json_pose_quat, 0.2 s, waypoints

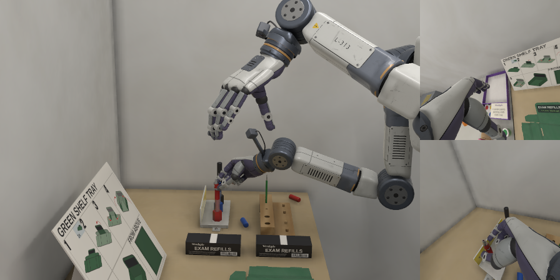R 424 -553 128, 74 -15 -65, -20 -98 0, 15, tips 15 26 124, 15 68 126, 6 44 74, -10 40 66, -21 39 59. L 625 -8 452, 0 0 -100, -100 0 0, 96, tips 15 12 123, 21 -106 124, 4 -106 125, -13 -107 122, -28 -104 102. Base. Camera 1090 915 718, -38 -88 -27, -92 40 0
{"right": {"position": [0.424, -0.553, 0.128], "rotation": [0.043, 0.905, -0.091, 0.414], "gripper": 0.015, "thumb": [0.015, 0.026, 0.124], "index": [0.015, 0.068, 0.126], "middle": [0.006, 0.044, 0.074], "ring": [-0.010, 0.040, 0.066], "little": [-0.021, 0.039, 0.059]}, "left": {"position": [0.625, -0.008, 0.452], "rotation": [0.000, 0.707, -0.707, 0.000], "gripper": 0.096, "thumb": [0.015, 0.012, 0.123], "index": [0.021, -0.106, 0.124], "middle": [0.004, -0.106, 0.125], "ring": [-0.013, -0.107, 0.122], "little": [-0.028, -0.104, 0.102]}, "base": [0.000, 0.000, 0.000]}

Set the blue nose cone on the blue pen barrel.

{"right": {"position": [0.424, -0.553, 0.139], "rotation": [0.044, 0.908, -0.088, 0.407], "thumb": [0.016, 0.025, 0.124], "index": [0.015, 0.067, 0.126]}}
